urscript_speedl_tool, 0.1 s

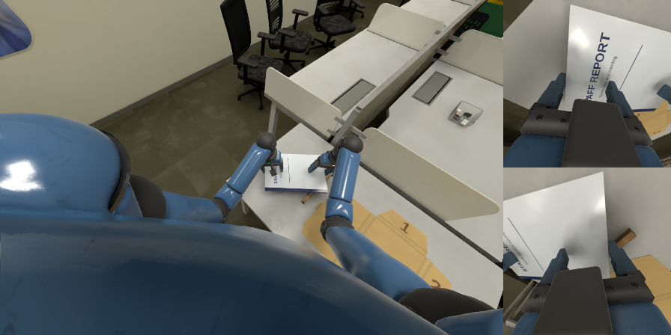R 328 736 370, -20 98 1, 98 21 -5, 78. L 103 738 381, 21 98 -2, 98 -21 -4, 78. Base. Camera 808, 0 88 47, 100 0 0

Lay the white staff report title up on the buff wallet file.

speedl(in_tool([-0.113, -0.143, 0.029, 0.01, 0.28, 1.02]), a=5) # right
rq_move(49) # right
speedl(in_tool([0.110, -0.135, -0.025, 0.02, -0.21, 0.95]), a=5) # left
rq_move(49) # left
set_base([0.000, 0.000, 0.00])
